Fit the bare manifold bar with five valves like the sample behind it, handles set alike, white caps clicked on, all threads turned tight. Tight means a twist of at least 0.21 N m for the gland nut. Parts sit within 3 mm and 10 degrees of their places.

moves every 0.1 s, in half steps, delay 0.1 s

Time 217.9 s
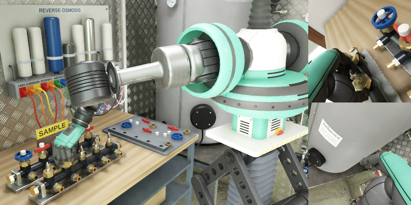C519 R612528568500600500486500599096t515488623i521606624m504606625r487607622l472604602e688515517 L427629464500600500573500568014t516473624i515433625m507457570r490460562l479461556e464544406

L500500500501622499500m500500497r500499497l500500498
L500502500501624499500
L501502501501622499500i503519494m500500497r500499498l500499498e543464438
L501500501501604499500
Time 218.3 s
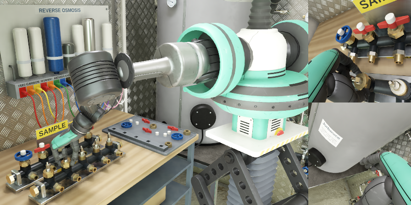C519 R612528568500600500486500599096t515488623i521606624m504606625r487607622l472604602e688515517 L427629464500600499599500489013t516473624i515432625m507457566r491459558l479461553e472536390

L501502501501586499500
L501502501501572499500t500482495m500499498r499499499l500499499
L501500501503560500500
L501500501501548499500
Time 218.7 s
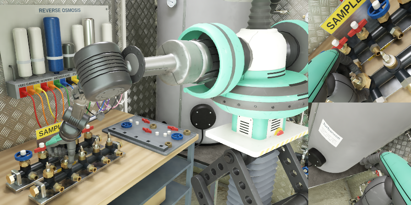C519 R612528568500600500486500599096t515488623i521606624m504606625r487607622l472604602e688515517 L427629464500600499572499431013t515472624i515432625m507456564r490458557l479460552e476532385

L500500500501542499500
L500500503501540499500
L499500501500542500500
L501500501500548500500
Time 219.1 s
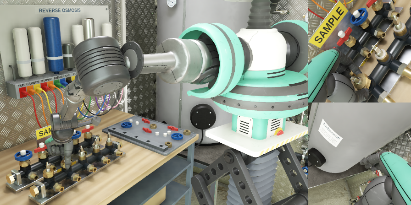C519 R612528568500600500486500599096t515488623i521606624m504606625r487607622l472604602e688515517 L427629464500600500547500412014t514473624i515432625m507456563r490458556l478459551e475530386

L501500501500552500500
L501500501500568500500
L501500501500586500500
L503500503501602499500
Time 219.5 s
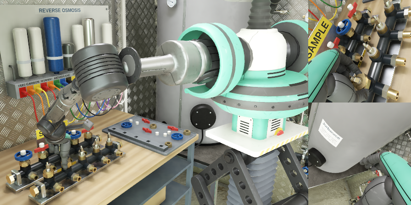C519 R612528568500600500486500599096t515488623i521606624m504606625r487607622l472604602e688515517 L427629464500600499512499401014t514473624i515432625m507456563r490458556l478459551e474534388

L503500503501614499500
L503500503500622500500
L503500503500624500500
L503500503499624501500
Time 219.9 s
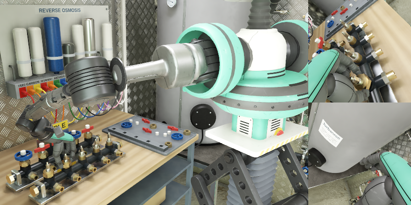C519 R612528568500600500486500599096t515488623i521606624m504606625r487607622l472604602e688515517 L427629464500600500440500420014t514474624i515433625m507456562r490458556l478459551e466542400

L503500500499624501500e472526595
L503500500497626500500
L503498500497626500500
L503500500497616500500
